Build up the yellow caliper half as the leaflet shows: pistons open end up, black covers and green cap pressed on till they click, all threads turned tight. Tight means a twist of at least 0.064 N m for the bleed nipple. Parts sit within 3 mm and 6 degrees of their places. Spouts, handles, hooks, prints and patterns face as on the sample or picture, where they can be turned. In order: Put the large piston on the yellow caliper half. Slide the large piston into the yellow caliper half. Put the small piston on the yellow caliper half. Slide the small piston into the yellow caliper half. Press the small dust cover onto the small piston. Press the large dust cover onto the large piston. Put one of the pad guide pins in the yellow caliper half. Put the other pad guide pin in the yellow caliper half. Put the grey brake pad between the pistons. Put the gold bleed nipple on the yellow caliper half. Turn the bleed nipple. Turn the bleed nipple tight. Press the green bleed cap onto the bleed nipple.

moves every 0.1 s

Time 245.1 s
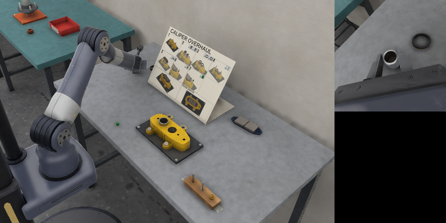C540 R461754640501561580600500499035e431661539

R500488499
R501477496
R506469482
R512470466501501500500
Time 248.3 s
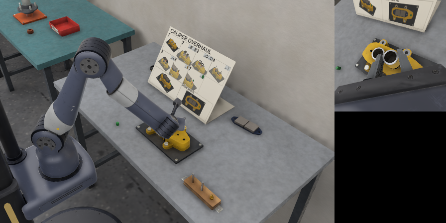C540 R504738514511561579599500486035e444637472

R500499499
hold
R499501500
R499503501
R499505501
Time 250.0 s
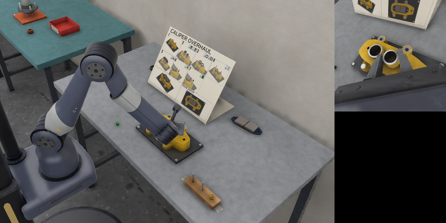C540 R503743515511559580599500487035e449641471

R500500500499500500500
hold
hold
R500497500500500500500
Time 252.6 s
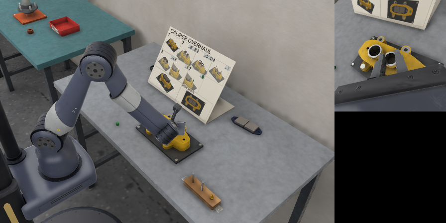C540 R504743514512559580599499486023e448640471

R498521501
hold
hold
R498515501
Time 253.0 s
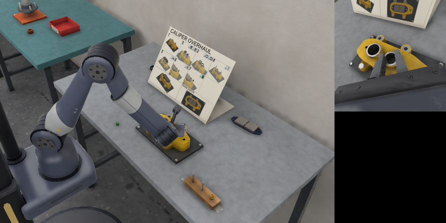C540 R504745514512558581599499486023e450641471

R498516501
R498518501
R498519501
hold
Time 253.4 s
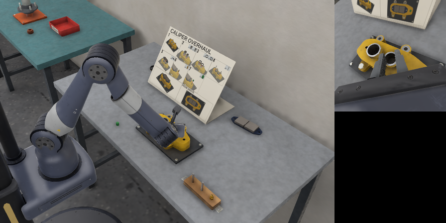C540 R504745514512557581599498486023e451642471

hold
R497500504495499502500
R495482510495498501500
R489476529496498500500
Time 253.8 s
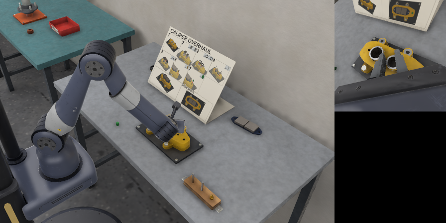C540 R503740517511559580599498487023e447640472

R484481544496500498540
R482491551495502498540
R482494551495504498540
R482496552496504498533
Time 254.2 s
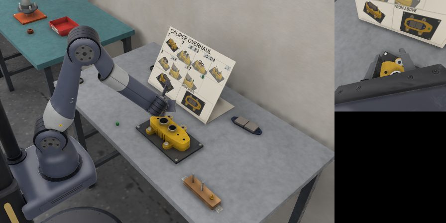C540 R496737539516565575599494484048e436634482

R483497552497504497500
R483496552498505497500
R482496552498505497500
R482496551499505497500
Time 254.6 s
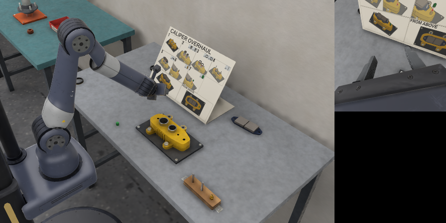C540 R489735562524567571597489478067e429632492

R483495552500505498500
R483495552500506498500
R483495552500507498500
R483495551501507498500
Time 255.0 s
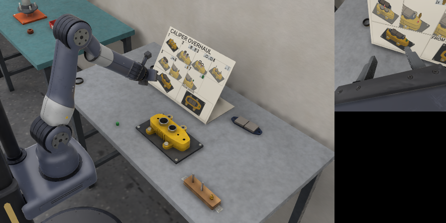C540 R482733585533566568594486469067e424633502

R483495551502508498500
R483495552503509498500
R483495552503509499500
R483494551504510500500
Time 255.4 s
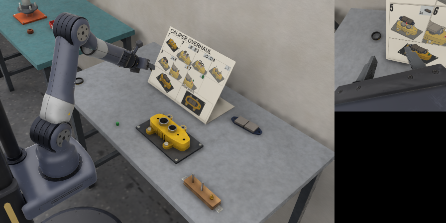C540 R475732605542563565589485457067e420637514

R484493551504511500500
R485493552505512501500
R489494551506513501500
R497494550508515501500
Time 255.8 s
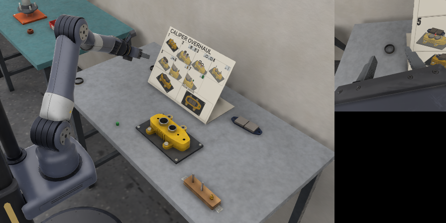C540 R469729631555558560578490439067e415644529

R507494547509516502500
R519497537509516503500
R527503527507517503500
R526519517504517503500
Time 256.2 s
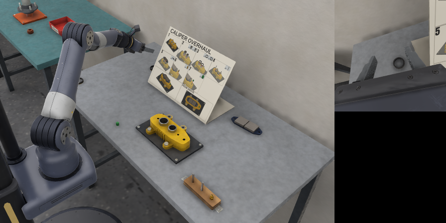C540 R478730646567555551560500420067e416658542

R520536510502516504500
R511545504499511504500
R504546500497506503500
R500536498497502501500
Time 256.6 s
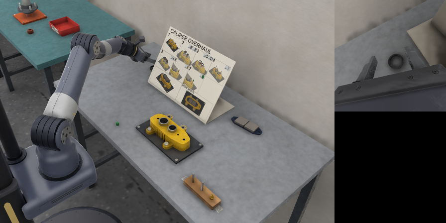C540 R482749648570559539548501412067e419674552

R500524498498500501500
R500511498
hold
hold
hold
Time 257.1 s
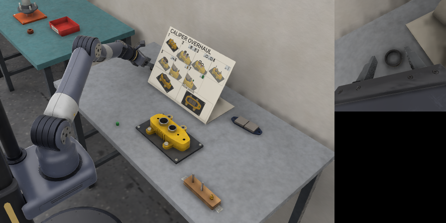C540 R482754648570560539548500413067e419677554

hold
R504505500
R508511501
R507513501
R503510500
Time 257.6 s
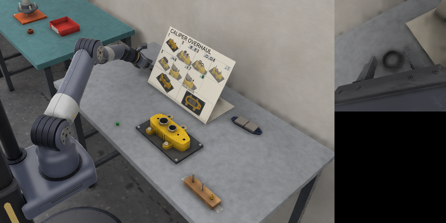C540 R484758648570560539548500413067e421681555

R501506499
hold
R500499499
R500499498500500500465
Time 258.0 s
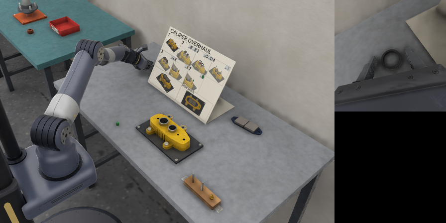C540 R485760648570560539548500413067e421682556

hold
hold
hold
hold
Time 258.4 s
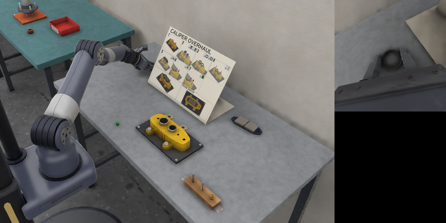C540 R485760648570560539548500413046e421682556

hold
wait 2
R499487499
R499473499
R498458498
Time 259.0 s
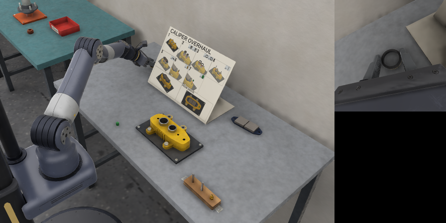C540 R484755648570560539549500413046e421679554

R495451495500501500500
R484454487500504500500
R473465476500506500500
R470481464499508500500
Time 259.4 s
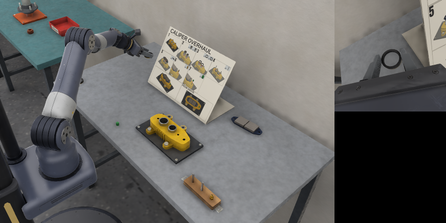C540 R476736641572560535543500410046e416665548

R474493455499510500500
R488500448500511500500
R502501443500511500500
R513501441500511500500
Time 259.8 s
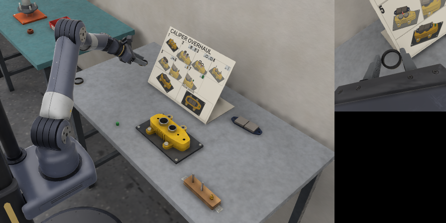C540 R472735622576560525531500405046e411653539

R517501443499511500500
R518501444499511500500
R519501444500511500500
R519500443500510500500
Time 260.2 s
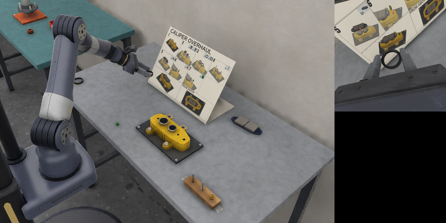C540 R480736595579560511514500401046e413645530

R518500444500510500500
R518500445500511500500
R518500444500511500500
R517500444499510500500
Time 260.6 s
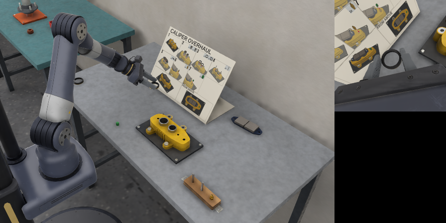C540 R486736574580560501501501400046e416639521

R517501444499510500500
R518500444500510500500
R518500444500511500500
R517500445500511500500
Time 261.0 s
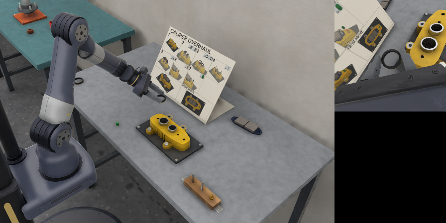C540 R495736547579560487484500401046e419635512

R517500445500510500500
R517500445500510500500
R516501446500510500500
R515503449500508500500
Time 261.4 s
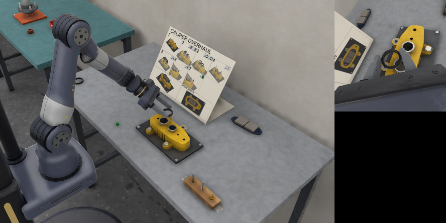C540 R502737524576561476470500405046e423633504

R514505454499506500500
R509509469499504500500
R505512484
R502508495
